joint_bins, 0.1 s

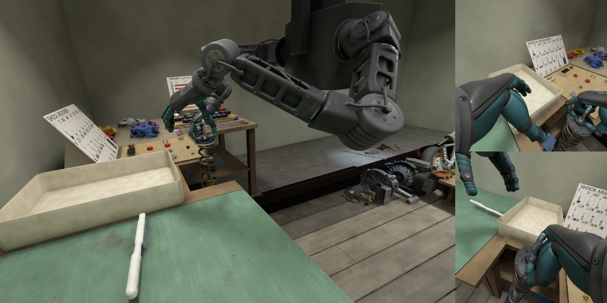R joints 95 35 -116 116 39 -52 112, 504 -15 944, 0 34 -94, 100 0 0, 15, tips 17 26 106, 18 67 108, 6 45 63, -10 43 56. L joints 41 33 -29 102 64 -75 28, 576 110 1052, -16 -47 -87, -94 34 -1, 91, tips 15 6 124, 21 -99 125, 4 -100 125, -13 -99 121. Torso joints 374. Base. Camera 697 738 1182, -33 -88 -35, -93 37 -7

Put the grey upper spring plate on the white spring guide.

128 128 128 128 128 128 128 64 128 125 128 127 132 128 128 128 130 128 127 130 128 128 128 128 128 128 128 241 128 128 128 128 128 128 128 128 128 128 128 128 128 128 128 128
